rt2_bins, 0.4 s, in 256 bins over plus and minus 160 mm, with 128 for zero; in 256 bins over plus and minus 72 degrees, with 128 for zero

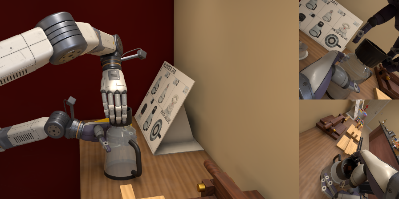R 603 -215 198, 0 0 -100, -51 -86 0, 83, tips 15 -2 124, 21 96 126, 4 96 126, -13 96 122, -27 95 107. L 605 -211 97, 14 -93 -34, -99 -15 0, 96, tips 15 13 123, 21 -100 126, 4 -100 126, -12 -101 122, -28 -105 101. Base. Camera 12 -1028 541, 63 72 -29, 75 -66 -2

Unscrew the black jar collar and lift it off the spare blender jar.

0 129 128 128 128 128 126 118 128 135 128 128 119 128 128 120 128 128 117 128 128 119 130 128 128 128 128 128 128 36 128 128 128 128 128 128 128 128 128 128 128 128 128 128 128 128 128 128
